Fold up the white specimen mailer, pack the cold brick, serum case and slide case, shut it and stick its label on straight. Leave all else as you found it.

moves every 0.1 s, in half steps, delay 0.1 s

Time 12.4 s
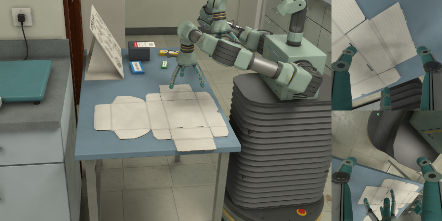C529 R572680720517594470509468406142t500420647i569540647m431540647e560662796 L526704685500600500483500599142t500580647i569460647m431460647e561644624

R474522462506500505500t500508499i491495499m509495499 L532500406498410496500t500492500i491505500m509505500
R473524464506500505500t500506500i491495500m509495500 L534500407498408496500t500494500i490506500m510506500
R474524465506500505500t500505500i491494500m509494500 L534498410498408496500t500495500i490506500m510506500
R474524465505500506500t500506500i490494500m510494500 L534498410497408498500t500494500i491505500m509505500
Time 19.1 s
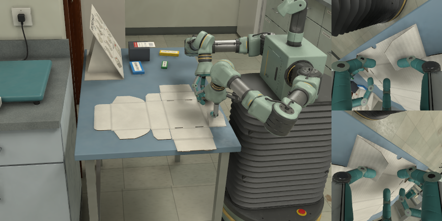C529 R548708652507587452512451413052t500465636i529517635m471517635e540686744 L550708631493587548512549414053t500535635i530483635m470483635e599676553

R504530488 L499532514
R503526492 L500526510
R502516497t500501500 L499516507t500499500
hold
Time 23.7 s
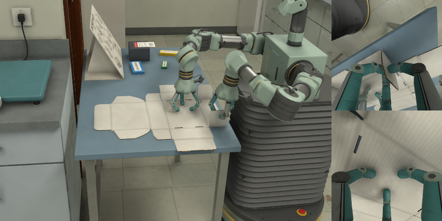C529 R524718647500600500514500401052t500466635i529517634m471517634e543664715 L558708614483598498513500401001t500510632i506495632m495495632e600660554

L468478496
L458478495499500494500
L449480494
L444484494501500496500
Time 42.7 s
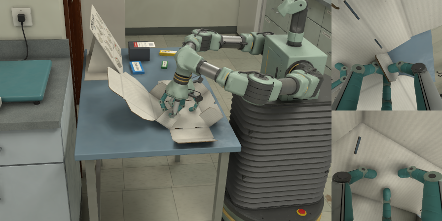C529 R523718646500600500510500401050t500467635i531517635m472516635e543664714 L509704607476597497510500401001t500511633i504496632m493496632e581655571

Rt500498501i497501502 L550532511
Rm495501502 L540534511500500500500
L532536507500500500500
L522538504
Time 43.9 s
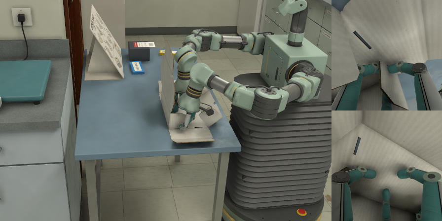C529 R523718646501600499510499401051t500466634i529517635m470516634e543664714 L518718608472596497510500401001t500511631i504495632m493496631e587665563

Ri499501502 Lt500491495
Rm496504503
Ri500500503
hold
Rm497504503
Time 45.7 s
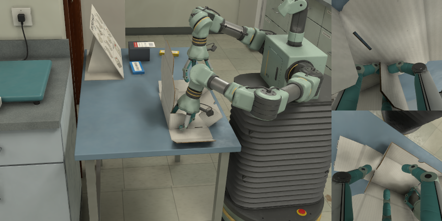C529 R538688667496600499514500401078t500453646i541523647m459524647e545644738 L518719608472596498510501401001t500511631i504496631m493496631e587666563

hold
R507514521
hold
hold
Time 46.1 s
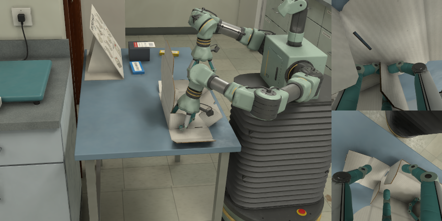C529 R541693676495600499516500401078t500453646i541523647m459524647e544648745 L518719608472596498510501401001t500511631i504496631m493496631e587666562

hold
hold
hold
R498500499
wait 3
R486512499500496500500
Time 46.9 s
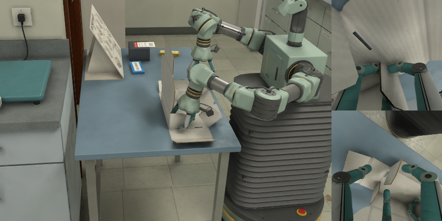C529 R541693676495600500516500401078t500453646i541523647m459524647e544648744 L518719608472596498510501401001t500511631i504496631m493496631e587666563

R471524498500494500500
R463526499
R460518499
R457506497
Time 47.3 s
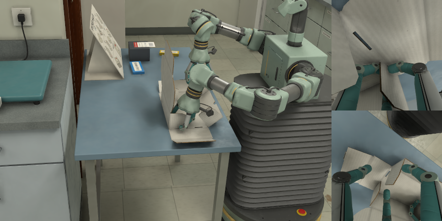C529 R537696675495600500518500402078t500453646i541523647m459524647e543650744 L518719608472596498510501401001t500511631i504496631m493496631e587666563

R454496495
R448496492
R445500490i494499500
R442506490500500503500i493499499
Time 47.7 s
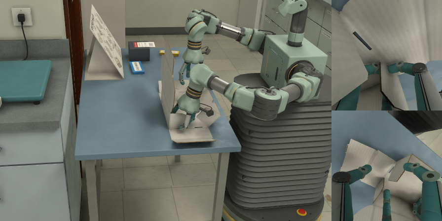C529 R530696675496600499519500402081t500453646i546524647m459524647e543649743 L519719608472596498510501401001t500511631i504496631m493496631e587666563

R442512490i491499500
R443518492i492499500
R449522494i493499500
R462524496i495499501
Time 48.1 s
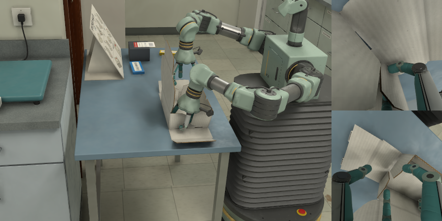C529 R520697673496600499519500402078t500453646i541524646m459524647e543650739 L518719608472596498510501401001t500511631i504496631m493496631e587666563

R476524499 L500526500
R486524502 L500516500
R490528503 L500506500
R492528504 L500494500
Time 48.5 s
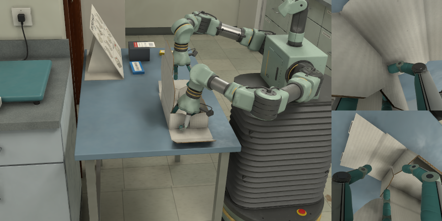C529 R517698673497600498519499402079t500453646i541524645m459524647e543651739 L519718608472596498510501401001t500511632i504496631m493496631e587666563

L500484500
Ri493499503 L502482501
Ri492499503 L500486503
hold
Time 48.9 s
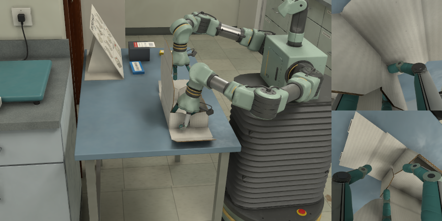C529 R517698673498600497519498402079t500453646i543523645m459523646e543651739 L519717608473596497510500401001t500511632i504495632m493496631e587664563

Ri491500503m500501501
Ri491500503
hold
Ri491500503
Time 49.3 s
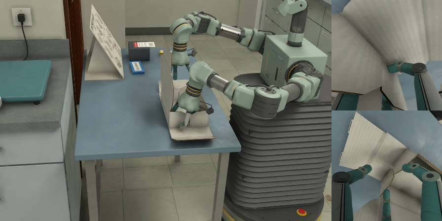C529 R517698673498600497519498402079t500453646i542523646m459523646e543651739 L519716608473596497510500401001t500511632i504496632m493496631e587664563

Ri490501503 Lt500493495i493506493m509505493
R497528500 Lt500497499i497502498m504502498
R497528498 L502494501t500501500i501500500m499500500
R496528495m502501500 L509458502t500502500i502499500m498499500
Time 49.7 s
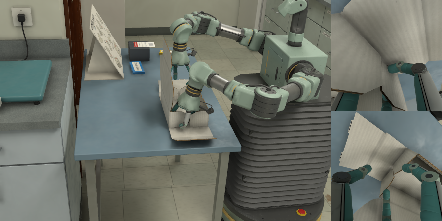C529 R517698673498600497519498402079t500453646i542523647m458523647e543651739 L519716608473596497510500401001t500511633i505495632m493496632e587664563

R496528495i490502502 L516416499t500503499i503498499m497498499
L527382488500504500500t500504499i503498499m497498499
Ri489503502 L538378474501512498500t500511500i512494500m491494500
Ri489504502m503500500 L558410448504536495500t500517501i519491501m484491501
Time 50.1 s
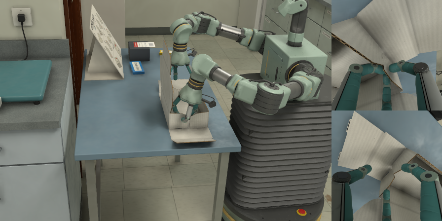C529 R517698672498600497519498402079t500453646i542521647m458524647e543651738 L521704607472596497509500400009t500516632i508493631m489494631e590656562

L576448427507560491500t500516503i519490503m483490504
Ri489505502 L591482411510580487500t500510502
L598498406510590487500
Rm502500501 L599504405511592489500i503499501
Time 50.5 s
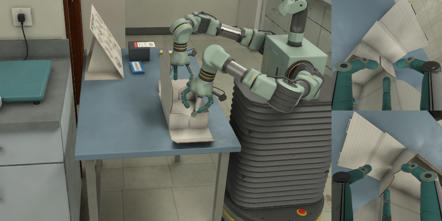C529 R517698672499600497519498402078t500453646i541521647m459524646e543651738 L534695596478597509477504403049t500533635i528483634m472484635e606655552

Ri489506502m502500501 L599508405511594489500
Ri490507502 L588518406513594490500m499500500
L573536405515592494500
Ri490508501 L551566418515578497500
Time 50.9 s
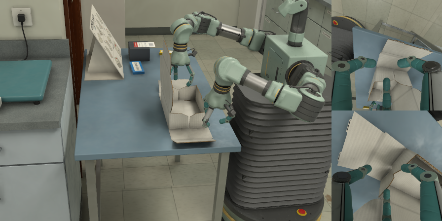C529 R517698672498600497520498402077t500453646i541521647m460524647e543651738 L550697580493597523432512428051t500534635i529483635m471483635e619659546

L533590434513560500500
L518580461509536502500
Ri489509501m501500500 L506548482504518501500
hold
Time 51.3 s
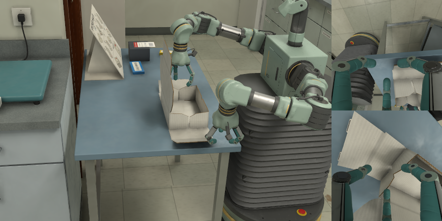C529 R517698672498600498520498402077t500453646i541521646m460523647e543651738 L555709570502595532413517454051t500534635i529483635m471483635e623664544

Ri490509501
Ri491509501m500501500
R496528499m499501500
Ri493508502
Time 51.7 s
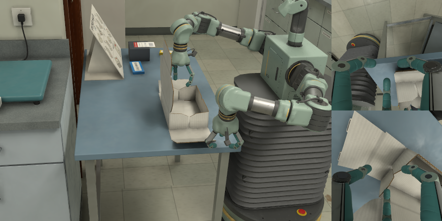C529 R517698672498600498520498402076t500453646i538524646m461523646e543651738 L555710570502595532412517455051t500534635i529483635m471483635e623664544

hold
Ri494508502 L499500502
Ri495508503m498501501
L497500500
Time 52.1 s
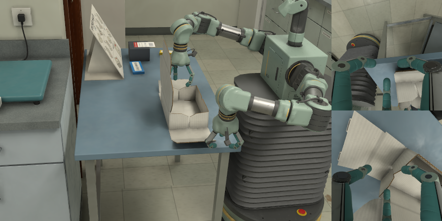C529 R517698672498600498520498402076t500453646i538524646m460523646e543651738 L555711570502595532412517455051t500534635i529483635m471483635e623664544

Ri496508503
hold
Ri497508503 L499500502
hold
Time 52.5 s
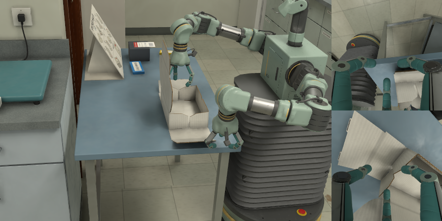C529 R517698672498600497520498402076t500453646i538524646m460524646e543651738 L555711570502595532412517455051t500534635i529483635m471483635e623664544

Ri498508503 L499510504
Ri498508502 L498532506
Ri499508502 L496544515e498512499
Rm498500501 L494536528e494508501
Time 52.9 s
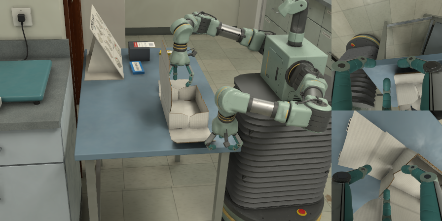C529 R517698672497600497520498402077t500453646i539524647m460524646e543651738 L555715570502595532412517455051t500534635i529483635m471483635e623666544

Ri499508502 L493518542e488500503
Ri500508502 L492504549
L493492548499504502500
L495474539497514508500
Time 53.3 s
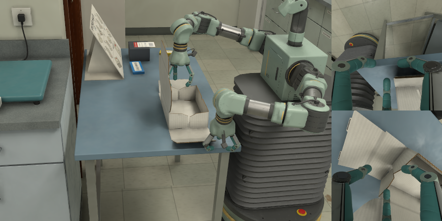C529 R517698672497600497520498402077t500453646i539523647m460523647e542651738 L554717577502595531412517456051t500534635i529483635m471483635e621665544

Ri500508502m498501501 L498456532493528515500
Ri501509502 L500438526492542524500
L502430524491552528500
L501426528490562530500
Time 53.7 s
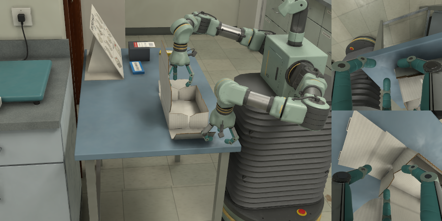C529 R517698672497600497520498402077t500453646i540523646m460523647e542651738 L554709582498596528404505473052t500534635i529483635m471483635e621662544

Ri501509502m497501501 L496430535488568531500
L490436543486578532500
Ri502509502 L482446547487584533500
L474454550487592536500
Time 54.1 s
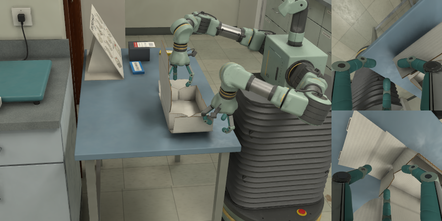C529 R517698672497600497520498402077t500453646i540523646m460523647e543651738 L552698587491597523402487514052t500534635i529483635m471483635e620658546

L464468553491598538500
Ri502509502 L454484553495606542500
Rm496501501 L444498550499610547500e469502511
Ri503509502 L435512548501610551500
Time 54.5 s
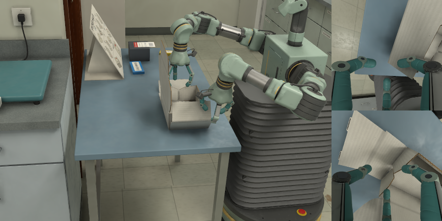C529 R517698672497600497520498402077t500453646i540524646m460523647e542651738 L546694596483595528431469565051t500534635i529483635m471483635e615656547

L431520547502600552500
L429528549504588551500t500501501
L431534547503566542500
L440538545502538530500
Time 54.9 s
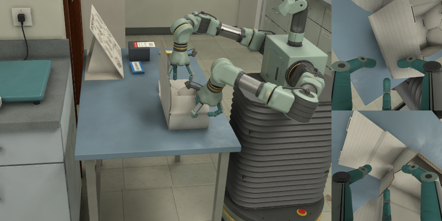C529 R517698672496600497520498402077t500453646i540524646m460523647e543651738 L534698604475588541483455587051t500533635i529483635m471483635e610660549

Ri504509502 L449540539491514521500
Rm496502500 L459542527473496522500
L463542515454486530500t500502502
Rm496502501 L466540504443482537500
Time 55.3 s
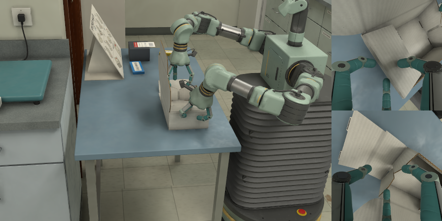C529 R516698672496600497520498402078t500453646i540524646m459524646e543651738 L528703608468587536493460591052t500534635i529483635m471482635e606662550

L467536500441480543500
Ri503503502 L470530497445480546500t500499500m500502500
Ri502500502 L475522496453482542500t500498499
Ri502498503m497500501 L481514495463486535500
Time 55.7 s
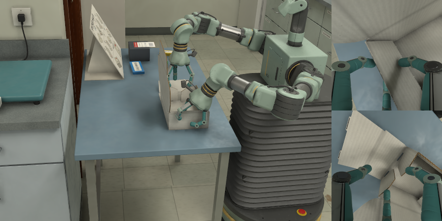C529 R516698672496600496519497402083t500453646i541534646m459525646e542651739 L521710607443582502489490599053t500536636i529483635m470483635e601660554

Ri501495503 L487506497475490526500t500497499
Ri501494503
Ri501493503m497500502 L496500499t500497499
Ri501492503
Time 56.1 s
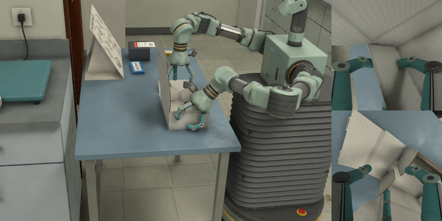C529 R517698672497600496519497402081t500453646i540531646m459524646e542651739 L519710607434574491485499599052t500535635i529483635m470483635e598659555

Ri501492502
Ri502492502
Ri503492502m497500501 Lt500497499
hold
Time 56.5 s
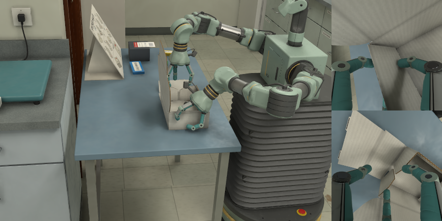C529 R517698672496600496519497402077t500453646i540521647m459524647e542651739 L519710607434574490485499599052t500535635i529483635m470483635e598659555

hold
Ri503500502 Lt500497500
Ri503501502
Ri504502502m498500501
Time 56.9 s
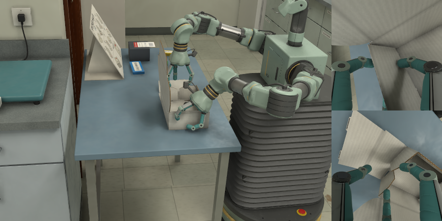C529 R517698672496600497519498402076t500453646i541517646m459524647e543651738 L519710607434574490485500599052t500534635i529483635m470483635e598659555

Ri503506502
Ri502507502
Ri502508502
Ri503506502m497500500
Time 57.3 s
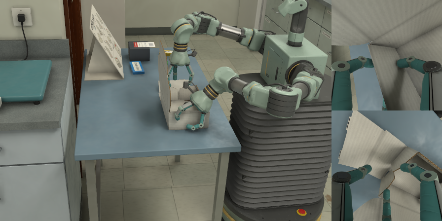C529 R516698672496600497519498402077t500453646i541521646m459523647e543651738 L519710607434574490485499599051t500533635i529483635m470483635e598659555

Ri503506502 Lt500499499
hold
hold
Rm497501501
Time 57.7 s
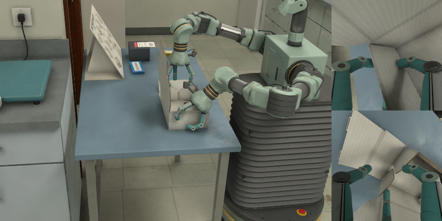C529 R516698672496600497519498402078t500453646i540525646m459523646e542651738 L519710607434574490485499599052t500534635i529483635m470483635e598659555

Ri504502503
L498500499t500499500i493504498m508504498
L496502499498502499500i490506498m511506498
Rm498501502 L494502498t500499500
Ri504501503 L494502498i491505499m510505499
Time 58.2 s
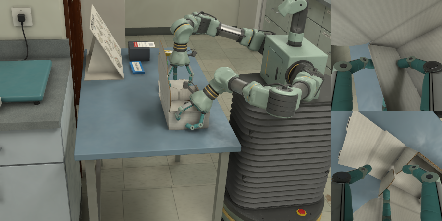C529 R516698672497600497519498402078t500453646i540525646m459523646e542651738 L519710606434574491486500599041t500534635i523487633m478487633e598659555

L497500498t500497499i497502498m503502498
Ri505501503 Lt500489495i491505493m508506493
Ri505501503 L498498499t500483492i486509488m513509488
Ri505500503 L500498500499502502500t500484492i486509489m514510489
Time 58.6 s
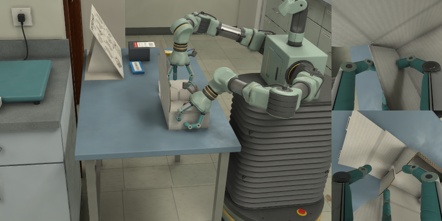C529 R516698672496600497519498402078t500453646i541524646m460523647e543651738 L518711606434575491486500599027t500529633i515490630m485490630e598660555

Rm497502501 L500496500497502500500t500486493i487510493m514511492
L502496501497504500500t500484491i491510496m510510495
L502496501496506499500t500482491i493510497m508511496
L500496500493508499500t500481489i492511495m509512493
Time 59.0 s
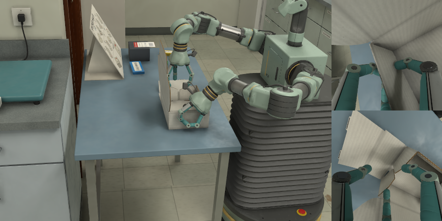C529 R516698672496600497519498402077t500453646i541522647m459524647e543651738 L519710605434574491487501599014t500526633i506493628m493493628e599660555

Ri505503502 L500496500491508498500t500480489i492512494m510513492
Rm497501501 L497496500493508499500
Ri505504502 Lt500483489i495511495m509512493
L497498500497504500500t500484490i497511496m507510494
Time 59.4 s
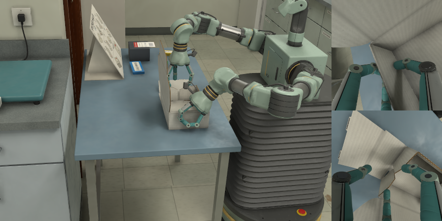C529 R516698672496600497519498402078t500453646i541523647m459524647e543651738 L519710605434574491491505600012t500525635i505493630m493494630e599659555

Lt500486490i500509497m504509495
Lt500487491i502508499m502508497
Lt500488492i504507500m501507498
Lt500489492i504506500m500507498
L499500502497502500500m499506499
